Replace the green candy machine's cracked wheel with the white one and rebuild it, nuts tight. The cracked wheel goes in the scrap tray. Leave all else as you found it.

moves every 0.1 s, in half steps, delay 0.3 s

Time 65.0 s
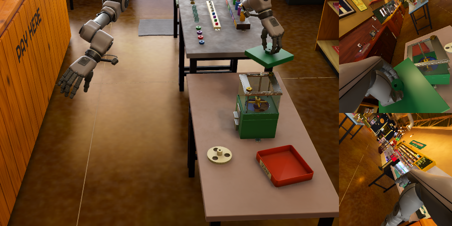C534 R407717600465590476466463413096t515488623i526605624m505606625r484606622l460602603e437669715 L606716680500600500439500579029t515475624i522432625m505430625r488457555l472460551e622643773

L511582534502464500500t503472490i499514496m500515494
L510588528500464500500
L508592524500466498500
L507598521500466498500
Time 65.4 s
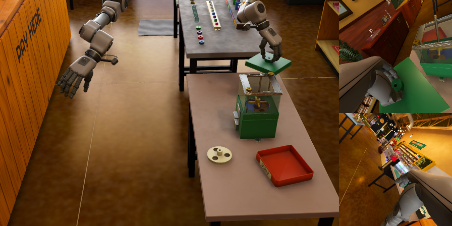C534 R407717600465590476466463413096t515488623i526605624m505606625r484606622l460602603e437669715 L609731689499600500421499562029t515475624i522431625m505430625r488457555l472460551e608652779

L506600515500468500500
L504596511500472500500
L505590507500476500500
L503580505500480500500t503474491i499513497m500514495
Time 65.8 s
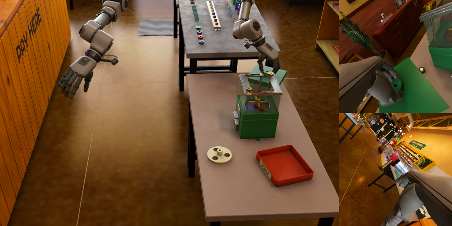C534 R407717600464590476466463413096t515488623i526605624m505606625r484606622l460602603e437669715 L611753694500600500408500539028t515474624i522431625m505430625r488457555l472460551e593662776

L502558502500486500500
L500534500
L500512500500498498500t503476492i499512497
Lt502477493m500513495
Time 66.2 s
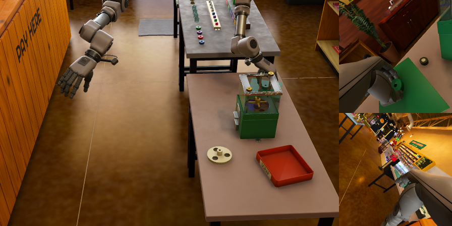C534 R407717600464590476466463413096t515488623i526605624m505606625r484606622l460602603e437669715 L611772695500600500403500523029t515474624i522431625m505430625r488457555l472460551e585671766

Lt502478493i499511497
L502498500
Lm500512495
hold
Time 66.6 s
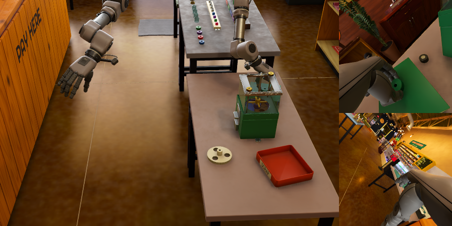C534 R407717600465590476466463413096t515488623i526605624m505606625r484606622l460602603e437669715 L611775695500600500402500522029t515475624i522431625m505430625r488457555l472460551e583673762

hold
L500506498
L498514498502500498500
L496516497
L498514500
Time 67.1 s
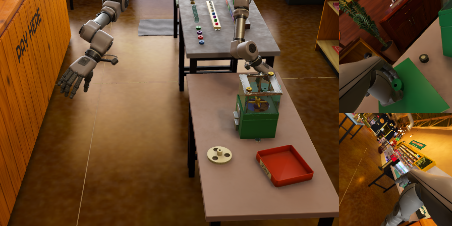C534 R407717600465590476466463413096t515488623i526605624m505606625r484606622l460602603e437669715 L611775695500600500402500522029t515475624i522431625m505430625r488457555l472460551e583673762

hold
L502500500
hold
hold
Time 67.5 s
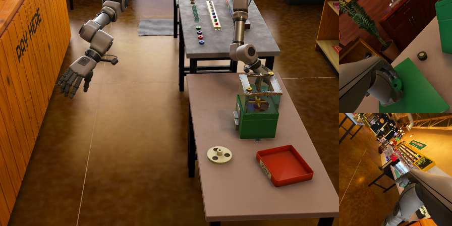C534 R407717600464590476466463413096t515488623i526605624m505606625r484606622l460602603e437669715 L611779695501600501402501522029t515475624i522431625m505430625r488457555l472460551e582675759

hold
Lt502482495i499509498m500510497
Lt500494499i500503499m500503499
Lt500501500i500499500m500499500
hold
Li500499500m500499500
Lt500500499i500499500
Lt500502500i500497500m500497500
Lt500507500i501494500m500493500r500501503l500501502
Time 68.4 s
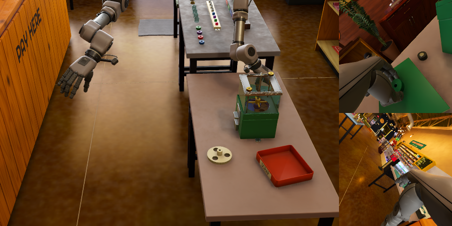C534 R407717600465590476466463413096t515488623i526605624m505606625r484606622l460602603e437669715 L611778695501600501402501522033t515477624i523430625m505429625r488457555l472460551e582675759

Lt500510500i501491500m500491500r500501505l500501504
Lm500493500r500501506l500501505
Lt500505500i500496500m500497500r500501506l500501505
Li500498500r500501505l500501504
L500488500l500501503
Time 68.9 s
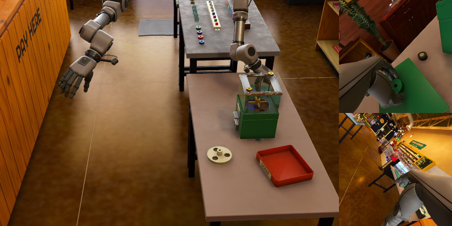C534 R407717600465590476466463413096t515488623i526605624m505606625r484606622l460602603e437669715 L611778695501600501402501522046t515483624i523423625m505421625r488458558l472461553e582675759

L500472500r500501502
L500448500500512500500
L501426496500526500500t500498501i500501500m500501500r500500501l500500501
L499422492500550500500t500494501i500505500m500505500
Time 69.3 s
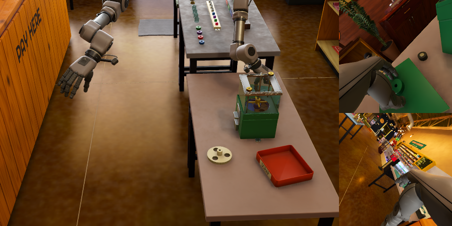C534 R407717600465590476466463413096t515488623i526605624m505606625r484606622l460602603e437669715 L611777695501600501402501522054t515488624i524419625m505418625r489460565l473462558e582674760

L497426483500572502500t500491500i499508500m500508500
L497432477500584502500t500490500i499510500m500510500
L498438471500588500500t500496500i500505500m500505500
L497446469498588500500t500497500i500504500m500504500
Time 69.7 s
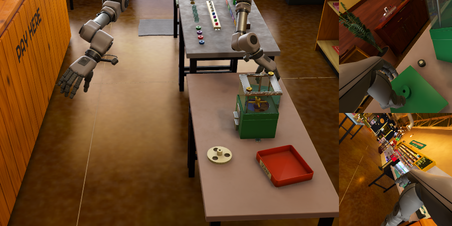C534 R407717600465590476466463413096t515488623i526605624m505606625r484606622l460602603e437669715 L611763694501600501409501541051t515486625i523420625m505420625r489460566l473462560e588668770

L495452469500586502500t500496499i500503499m500503499r500500499
L494456471500586502500t500500499i500501500m500501500r500500499
L495458469500586502500t500497500i500502500m500502500
L497462469500582502500t501488498i500506499m500506499r500500498l500500498
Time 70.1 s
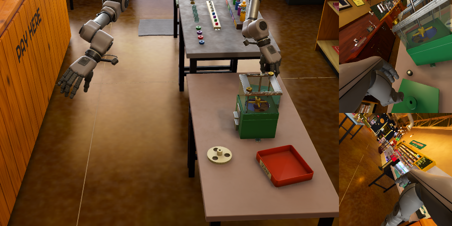C534 R407717600465590476466463413096t515488623i526605624m505606625r484606622l460602603e437669715 L610750688502600500451501587034t515478625i523429625m505429625r489460566l473462560e605656776

L499464469500576502500t500501500i500499500m500500501r500500501l500501500
L498468473500570500500t499503500i500497500m500498500r500500501
L496474475500562500500t499506501l500500501
L495476477500558500500
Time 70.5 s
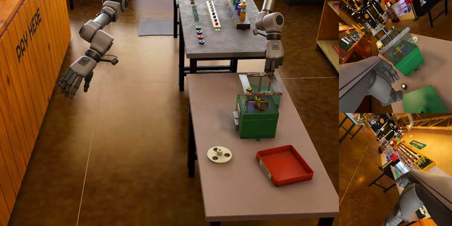C534 R407717600465590476466463413096t515488623i526605624m505606625r484606622l460602603e437669715 L609741682501600500513500599024t516472624i522433625m505433625r489460565l473462559e624643769

L497478479500554500500
L499480480502550500500
L497482481502546500500
L497482481502544500500
